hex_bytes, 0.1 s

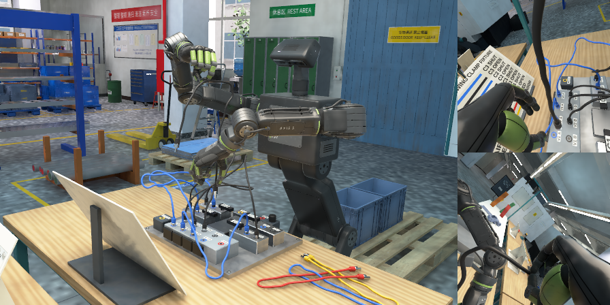R -57 71 1180, 18 79 -58, 54 -58 -61, 0, tips 17 34 107, 19 49 108, 6 45 63, -10 43 56, -22 42 51. L -44 357 1173, 4 96 26, 98 1 -19, 35, tips 15 -22 124, 23 -72 125, 7 -72 125, -10 -40 66, -22 -39 60. Base. Camera 612, 1 23 97, 100 -3 0

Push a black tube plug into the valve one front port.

800800800800800800FFF800800800800800800800800800800800800800800800800800800800800800A14800800800800800800800800800800800800800800800800800800
